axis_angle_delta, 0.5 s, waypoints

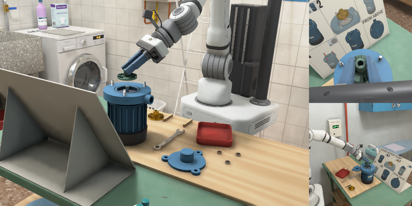R 605 57 237, 74 -29 -61, -37 -93 0, 20. Base. Camera 1234 792 493, -67 -66 -35, -71 71 3

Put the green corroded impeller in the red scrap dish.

position: -6.6 5.9 2.7; rotation: 0.03 -0.01 1.00 2.9; gripper: 0.0
